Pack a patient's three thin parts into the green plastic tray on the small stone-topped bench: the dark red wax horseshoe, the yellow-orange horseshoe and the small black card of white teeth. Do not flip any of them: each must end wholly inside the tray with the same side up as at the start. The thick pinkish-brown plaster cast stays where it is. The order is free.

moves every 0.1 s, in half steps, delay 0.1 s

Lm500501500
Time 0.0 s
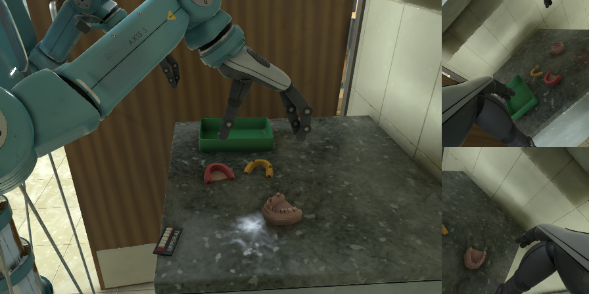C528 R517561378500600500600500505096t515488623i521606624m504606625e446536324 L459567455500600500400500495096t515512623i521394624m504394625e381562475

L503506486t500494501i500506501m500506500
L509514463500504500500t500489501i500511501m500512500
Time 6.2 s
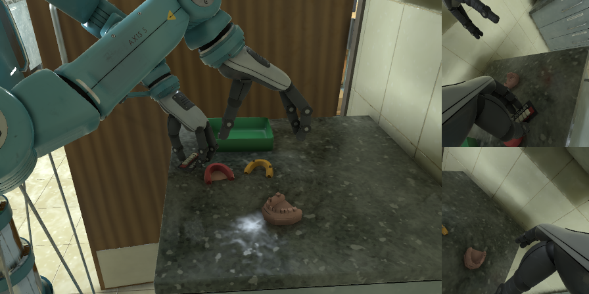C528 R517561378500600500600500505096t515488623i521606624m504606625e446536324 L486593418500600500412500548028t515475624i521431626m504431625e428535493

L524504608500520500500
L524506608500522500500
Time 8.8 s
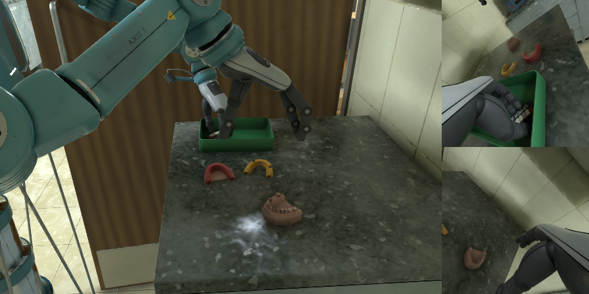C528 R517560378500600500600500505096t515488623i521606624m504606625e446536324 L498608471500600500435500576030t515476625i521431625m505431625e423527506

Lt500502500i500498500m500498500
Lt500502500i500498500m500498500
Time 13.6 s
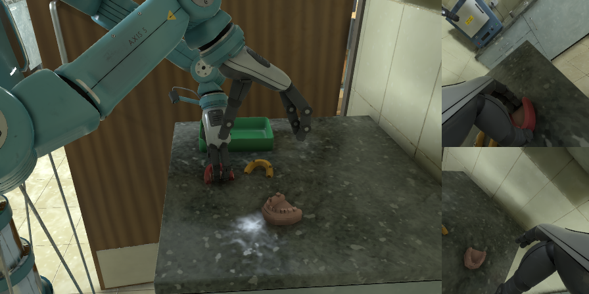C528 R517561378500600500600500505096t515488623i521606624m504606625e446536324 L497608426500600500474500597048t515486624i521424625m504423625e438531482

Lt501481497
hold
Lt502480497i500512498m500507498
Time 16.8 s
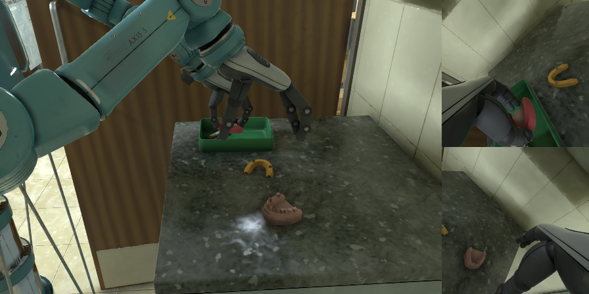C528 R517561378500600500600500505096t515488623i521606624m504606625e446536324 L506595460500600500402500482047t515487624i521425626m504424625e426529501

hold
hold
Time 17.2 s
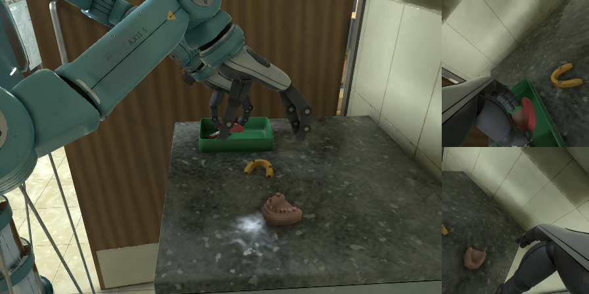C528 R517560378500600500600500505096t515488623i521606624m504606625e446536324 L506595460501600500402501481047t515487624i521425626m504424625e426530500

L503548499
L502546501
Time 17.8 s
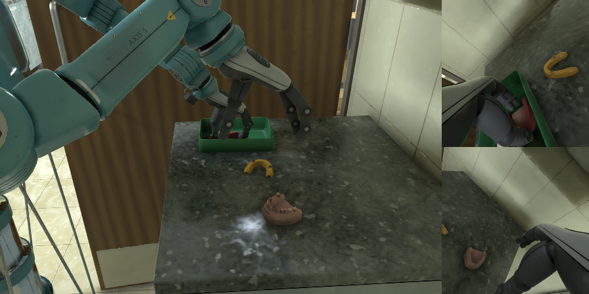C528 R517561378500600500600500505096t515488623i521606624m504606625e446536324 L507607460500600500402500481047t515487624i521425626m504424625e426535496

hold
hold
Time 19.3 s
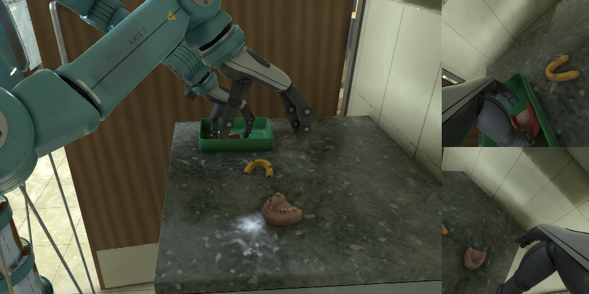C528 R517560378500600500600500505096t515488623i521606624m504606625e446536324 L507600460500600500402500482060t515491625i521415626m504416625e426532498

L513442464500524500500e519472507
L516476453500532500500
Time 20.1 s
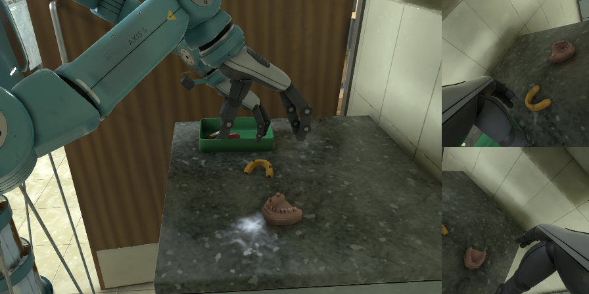C528 R517561378500600500600500505096t515488623i521606624m504606625e446536324 L514595439500600501404500529060t515491625i521415626m504416625e436527490

L516510453498532499500
L513506464500524500500
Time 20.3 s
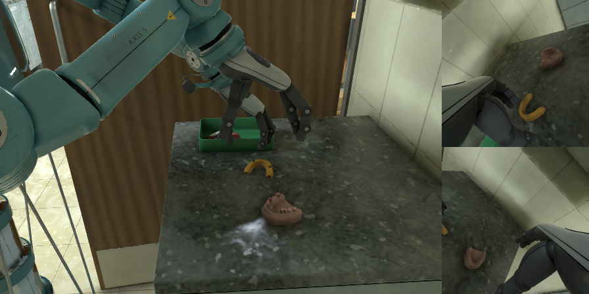C528 R517561378500600500600500505096t515488623i521606624m504606625e446536324 L516597434500600500409500541060t515491625i521415626m504416625e439527486

L508504477500514500500
L503502491500506500500
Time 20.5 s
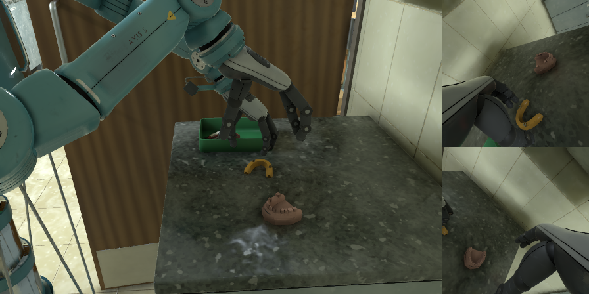C528 R517561378500600500600500505096t515488623i521606624m504606625e446536324 L517597432500600500411500546060t515491625i521415626m504416625e440527484

L501500498
hold
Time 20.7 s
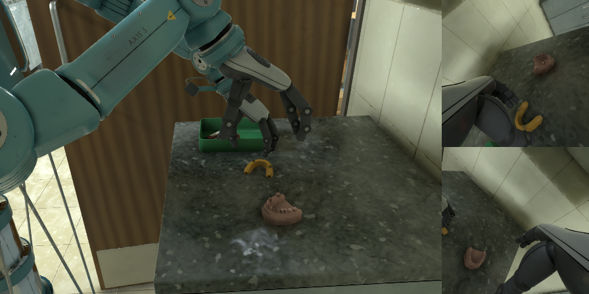C528 R517561378500600500600500505096t515488623i521606624m504606625e446536324 L517597431500600500412500547060t515491625i521415626m504416625e440527484

hold
L499510502t500495500i500505500m500506500
L499522502t500489500i500511500m500511500
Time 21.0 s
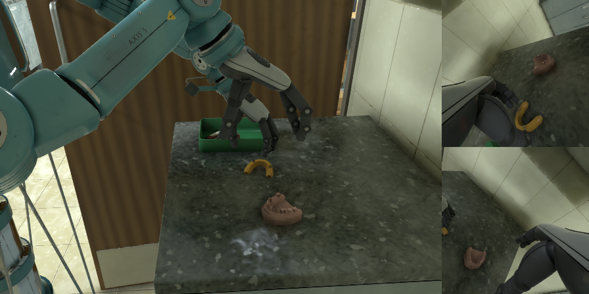C528 R517561378500600500600500505096t515488623i521606624m504606625e446536324 L517598431500600500412500547058t515490625i521416626m504417625e440527483

L500536500500502500500t500488500i500512500m500512500
L500540500t500489500i500512500m500512500
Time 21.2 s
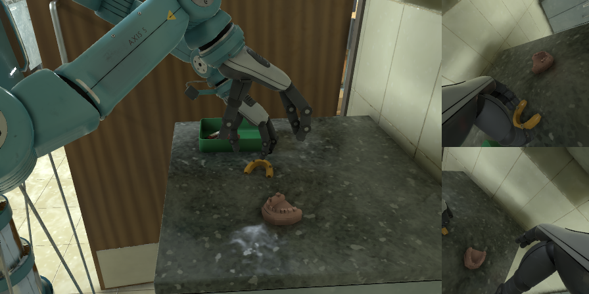C528 R517561378500600500600500505096t515488623i521606624m504606625e446536324 L517601431500600500412500547042t516482625i521425626m504425625e440528482

L500538500t500492500i500506500m500505500
L500532500t500497500i500505500m500504500
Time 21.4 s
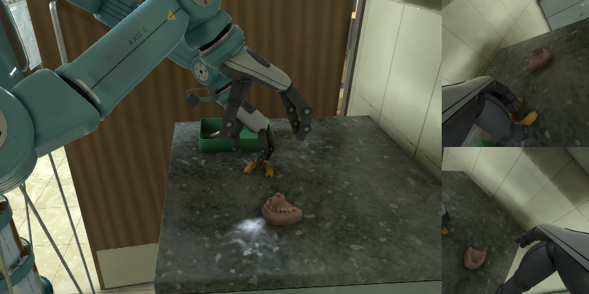C528 R517561378500600500600500505096t515488623i521606624m504606625e446536324 L517605431500600500412500547031t516477625i521431626m504431626e440530480

L500524500i500502500m500501500
L500516500t500496499i500505499m500503499
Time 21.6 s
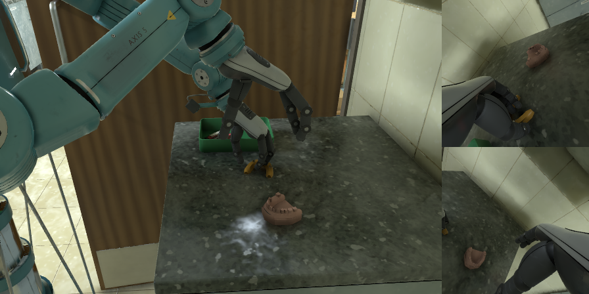C528 R517561378500600500600500505096t515488623i521606624m504606625e446536324 L517608431500600500412500547029t516476625i521432626m504432626e440531478

L500508500t499498500i500501500m500501500
hold
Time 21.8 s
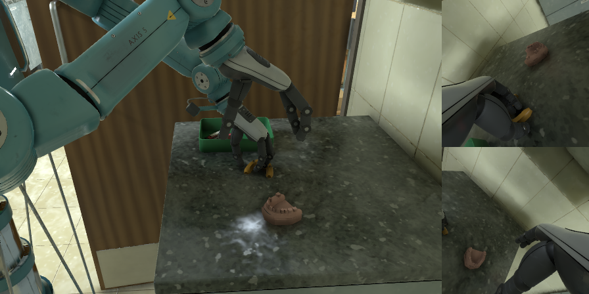C528 R517561378500600500600500505096t515488623i521606624m504606625e446536324 L517609431500600500412500547025t515474624i521435625m504433625e440531477

Li500498500
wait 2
Lt500495500i500504500m500505500
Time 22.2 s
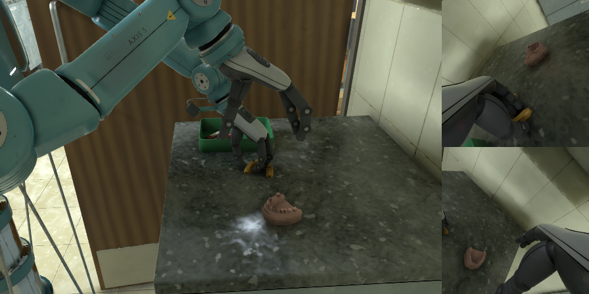C528 R517561378500600500600500505096t515488623i521606624m504606625e446536324 L517609431500600500412500547026t515473625i521433625m504433625e440531477

hold
Lt500494500i500505500m500506500
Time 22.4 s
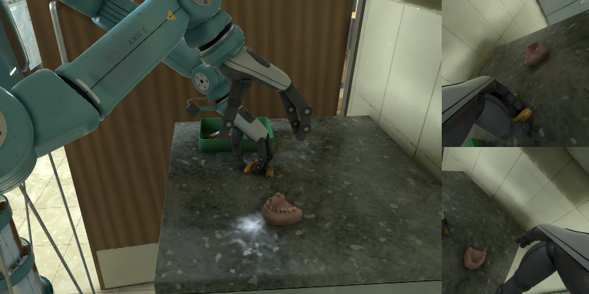C528 R517560378500600500600500505096t515488623i521606624m504606625e446536324 L517609431500600500412500547020t515471625i521436625m504436626e440531478

Lt500494500i500505500m500506500
Lt500494500i500505500m500506500
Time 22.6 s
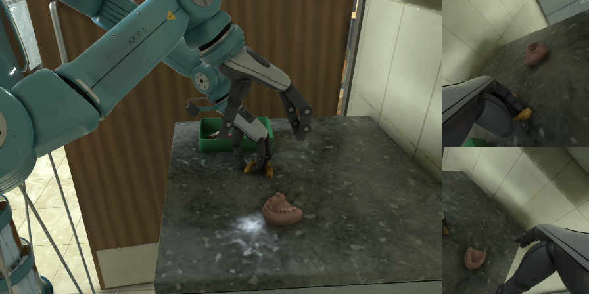C528 R517560378500600500600500505096t515488623i521606624m504606625e446536324 L517609431500600500412500547015t515469625i521438625m504439626e440531478

Lt500493499i500505500m500506499
Lt500493499i500505500m500506499
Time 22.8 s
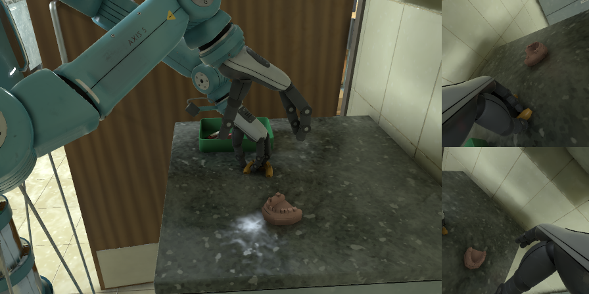C528 R517560378500600500600500505096t515488623i521606624m504606625e446536324 L517609431500600500412500547011t515467625i521441626m504443626e440531478

Lt500496499i500501500m500501500
Lt500491497i500503498m501502499
Lt501486495i499506497m501503498
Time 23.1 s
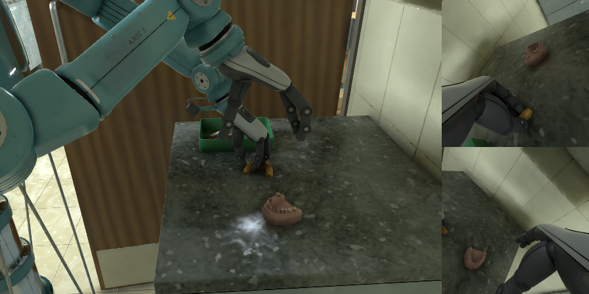C528 R517561378500600500600500505096t515488623i521606624m504606625e446536324 L517609431500600500412500547009t515466625i521442625m504443626e440531478

Lt501484495i499508497m501505498
Lm500505497
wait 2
L500478500e505484517
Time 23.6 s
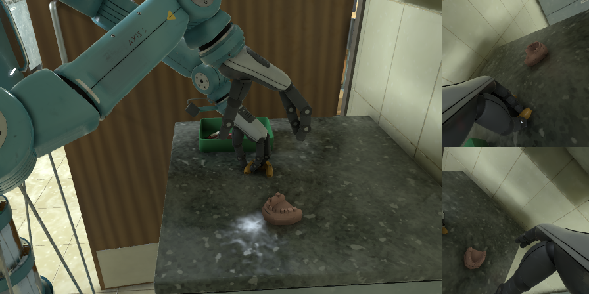C528 R517560378500600500600500505096t515488623i521606624m504606625e446536324 L517609431500600500412500547008t515465625i521442625m504443625e440531478

L501450503
L502424518
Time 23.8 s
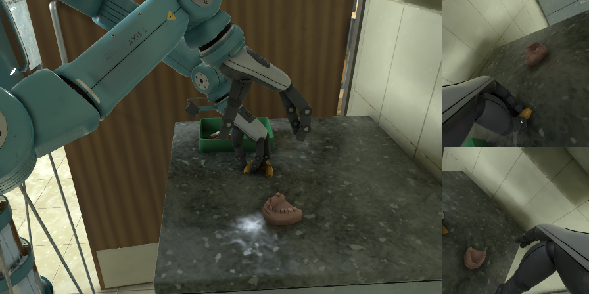C528 R517561378500600500600500505096t515488623i521606624m504606625e446536324 L517606431500600500412500547008t515465625i521442625m504443625e440529481

L501418534
L501442564
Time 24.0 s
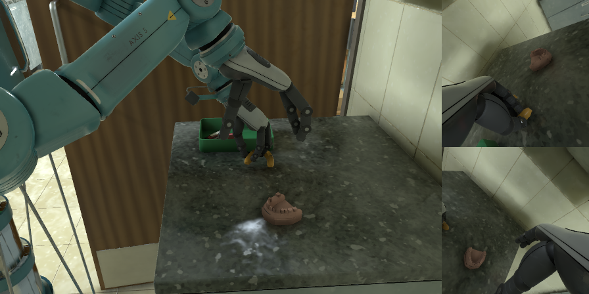C528 R517561378500600500600500505096t515488623i521606624m504606625e446536324 L517598434500600500412500547008t515465625i521442625m504443625e440525487

L500478591
L500500604
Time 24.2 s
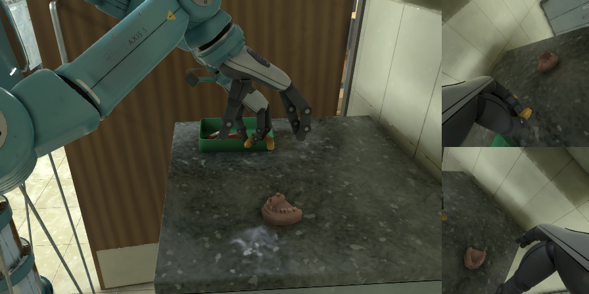C528 R517560378500600500600500505096t515488623i521606624m504606625e446536324 L517593441500600501412500547008t515465625i521442625m504443625e438523492

L501508606500502500500
L501510606
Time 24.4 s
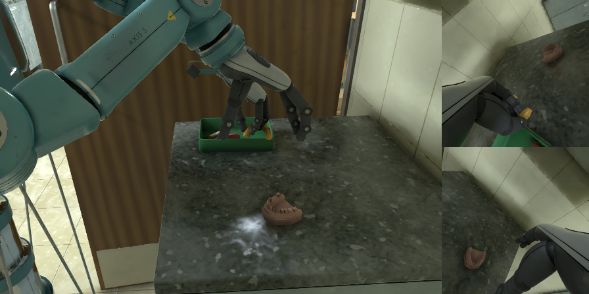C528 R517561378500600500600500505096t515488623i521606624m504606625e446536324 L517593452500600500412500548008t515465625i521442625m504443625e435522497

L501510600
L501508581
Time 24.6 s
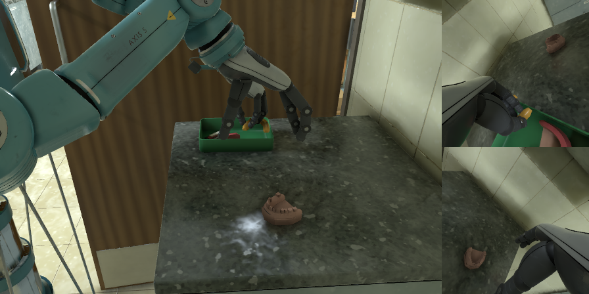C528 R517561378500600500600500505096t515488623i521606624m504606625e446536324 L517594463501600500412500548008t515465625i521442625m504443625e433522500

L501506558
L500502530
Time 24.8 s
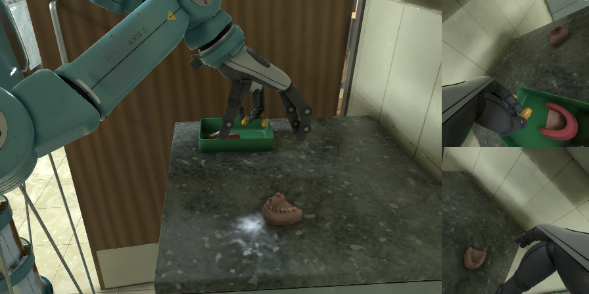C528 R517561378500600500600500505096t515488623i521606624m504606625e446536324 L517595471500600500412500548008t515465625i521442625m504443625e432522501

L499502510
hold
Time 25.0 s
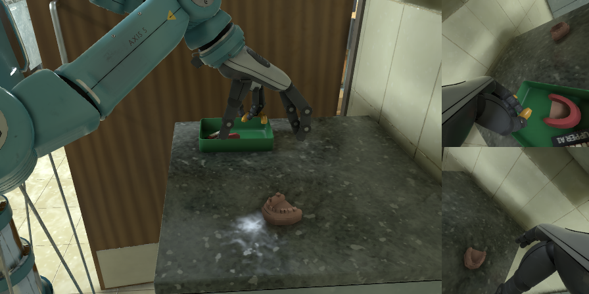C528 R517561378500600500600500505096t515488623i521606624m504606625e446536324 L517595473500600500412500548008t515465625i521442625m504443625e432522501

hold
hold
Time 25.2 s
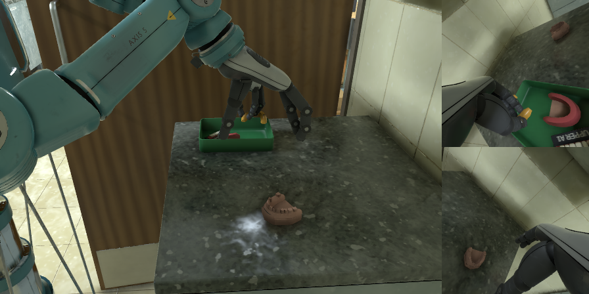C528 R517561378500600500600500505096t515488623i521606624m504606625e446536324 L517595473500600500412500548008t515465625i521442625m504443625e432522501

L501518498
L501536496500502500500
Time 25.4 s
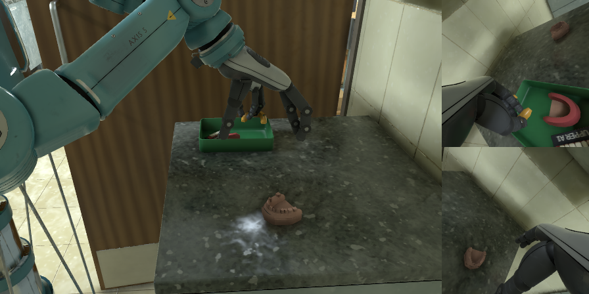C528 R517560378500600500600500505096t515488623i521606624m504606625e446536324 L517596473500600500412500548008t515465625i521442625m504443625e432523500

L501550496
L503550499
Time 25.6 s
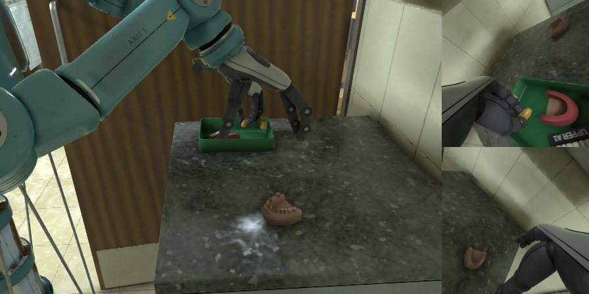C528 R517561378500600500600500505096t515488623i521606624m504606625e446536324 L517601473500600500413500549008t515465625i521442625m504443625e433525497

L500540500
L497526501
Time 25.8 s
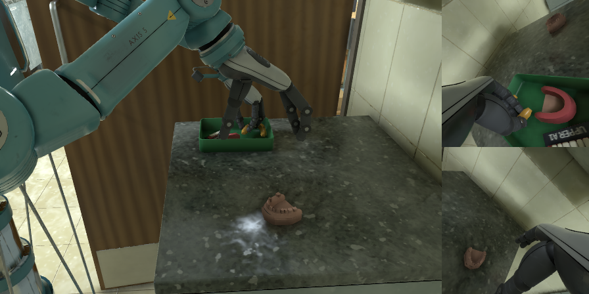C528 R517561378500600500600500505096t515488623i521606624m504606625e446536324 L517606473500600500413500549008t515465625i521442625m504443625e433528494

L500514500
hold
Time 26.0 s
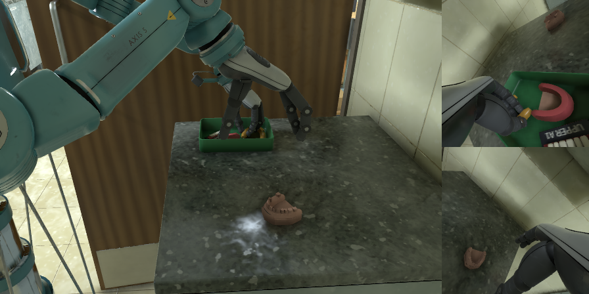C528 R517560378500600500600500505096t515488623i521606624m504606625e446536324 L517608473500600500413500549008t515465625i521442625m504443625e433529493

hold
hold
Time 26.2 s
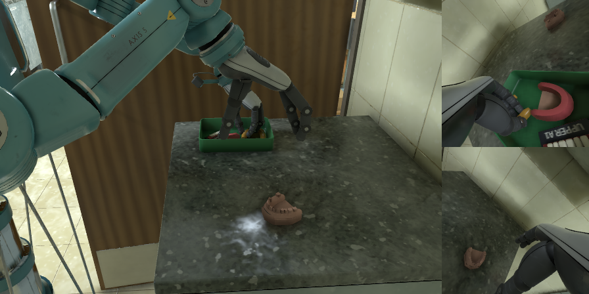C528 R517561378500600500600500505096t515488623i521606624m504606625e446536324 L517608473500600500413500549008t515465625i521442625m504443625e433529493

Lt500493498i500505498m500503499
Lt500501500i500501500m500501500
Li500499500m500499500
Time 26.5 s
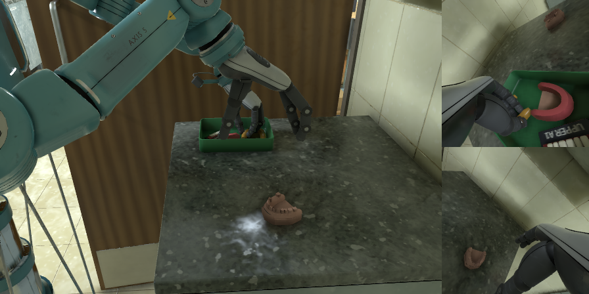C528 R517561378500600500600500505096t515488623i521606624m504606625e446536324 L517608473500600500413500549009t515466625i521441625m504443625e433529493

Lt500501500i500498500m500498500
Lt500501500i500497500m500497500
L500498500t500502500i500497500m500497500
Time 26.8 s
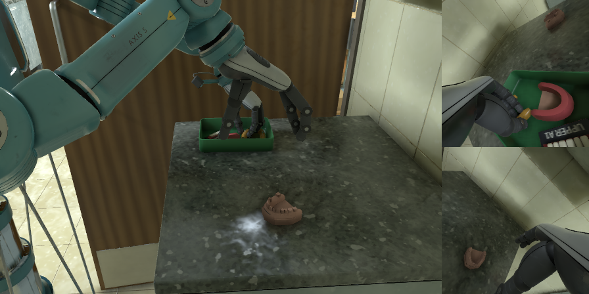C528 R517561378500600500600500505096t515488623i521606624m504606625e446536324 L517608473500600500413500549012t515467625i521440625m504441626e433529493

Lt500505500i500495500m500494500
hold
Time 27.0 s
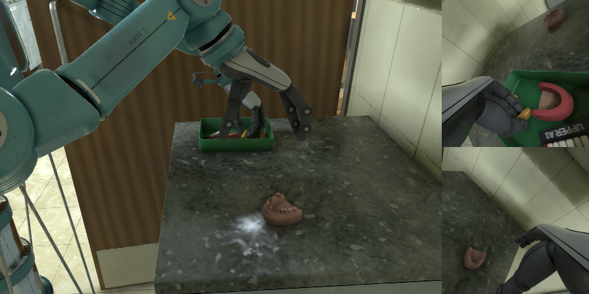C528 R517561378500600500600500505096t515488623i521606624m504606625e446536324 L518607473500600500413500549015t515469625i521438625m504439626e433529493

hold
Lt500501500
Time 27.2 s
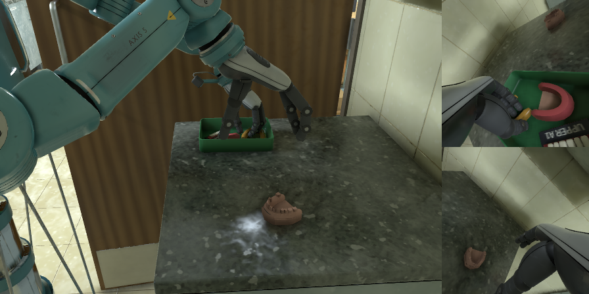C528 R517561378500600500600500505096t515488623i521606624m504606625e446536324 L517607473500600500413500549021t515472625i521435625m504435625e433529493

L500488500e500486511
L500464500
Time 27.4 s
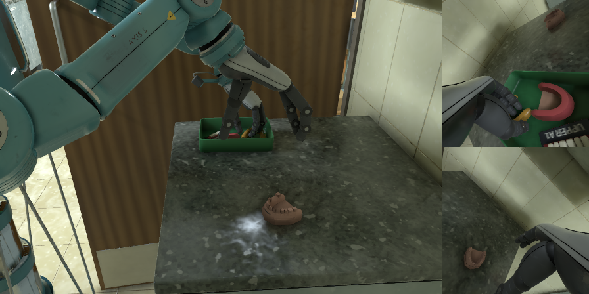C528 R517561378500600500600500505096t515488623i521606624m504606625e446536324 L517607473500600500413500549022t515472625i521434625m504435626e433528494

L496436494499498502500
L488418481499494502500
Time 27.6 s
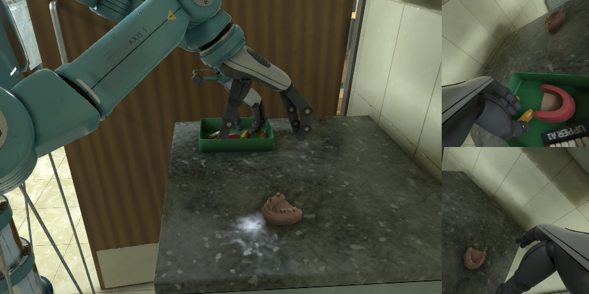C528 R517561378500600500600500505096t515488623i521606624m504606625e446536324 L517602473500600501413500549023t515472625i521434625m504435626e433524498

L475416464498486499500
L461432442498480499500
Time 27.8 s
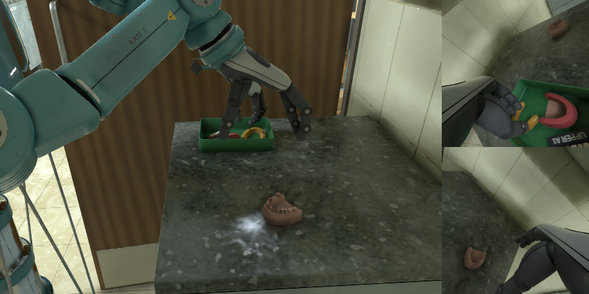C528 R517561378500600500600500505096t515488623i521606624m504606625e446536324 L516593470500600501411500546023t515472625i521434625m504435626e430519504

L450448423499474502500
L449456416499472502500
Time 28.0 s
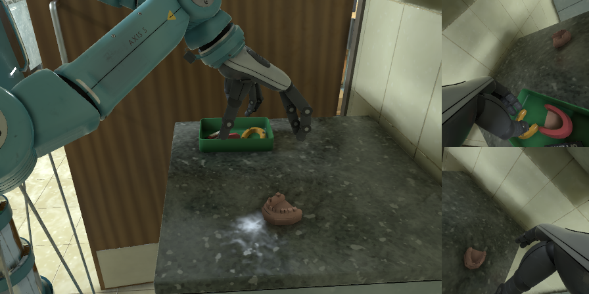C528 R517561378500600500600500505096t515488623i521606624m504606625e446536324 L511587464500600500408500539023t515472625i521434625m504435626e428517507

L448460418500470500500
L448462418498470499500
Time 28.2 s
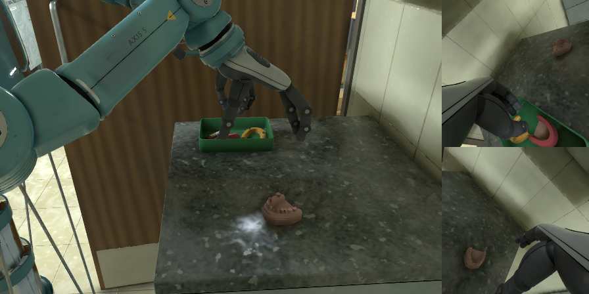C528 R517561378500600500600500505096t515488623i521606624m504606625e446536324 L506583455500600501404500529023t515472625i521434625m504435626e428518507

L455466427498474499500
L466474446500482500500
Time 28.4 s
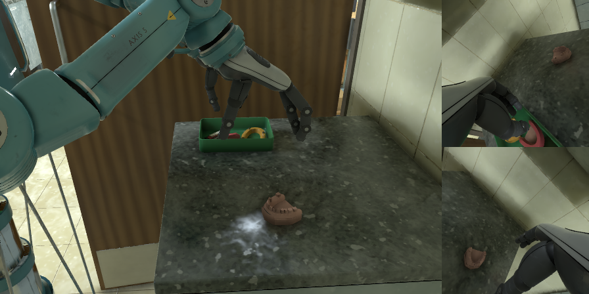C528 R517561378500600500600500505096t515488623i521606624m504606625e446536324 L500579447501600500402501519023t515472625i521434625m504435626e428520505

L480484466499490502500
L491494484499496502500
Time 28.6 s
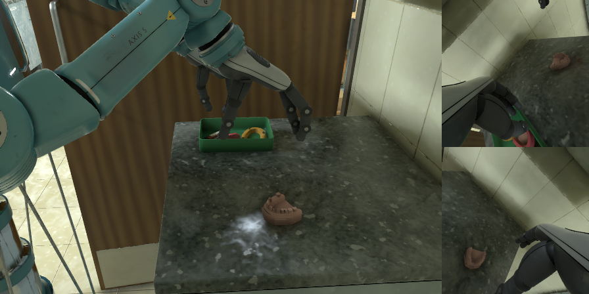C528 R517561378500600500600500505096t515488623i521606624m504606625e446536324 L497576442501600500401501514023t515472625i521434625m504435626e429521504

hold
hold
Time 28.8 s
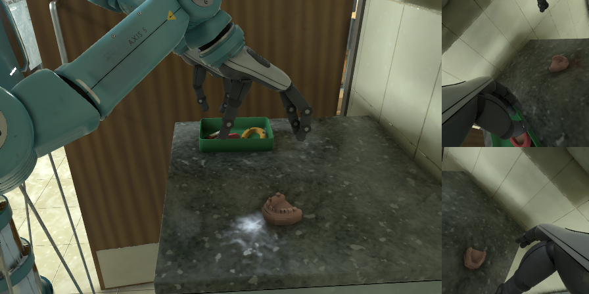C528 R517561378500600500600500505096t515488623i521606624m504606625e446536324 L497576441500600500401500512023t515472625i521434625m504435626e429521504

hold
hold
